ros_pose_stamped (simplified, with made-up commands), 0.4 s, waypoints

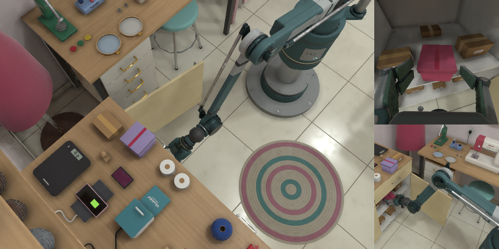R 740 -910 88, 41 -72 -56, -87 -50 0, 136. Camera 1202 -742 1906, -37 0 -93, 2 100 -1
pose: {position: {x: 0.7397, y: -0.9096, z: 0.0881}, orientation: {x: 0.765, y: -0.442, z: 0.406, w: 0.233}}
gripper: {position: 0.1359}

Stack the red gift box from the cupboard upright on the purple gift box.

pose: {position: {x: 0.7560, y: -0.9403, z: 0.0670}, orientation: {x: 0.764, y: -0.442, z: 0.407, w: 0.234}}
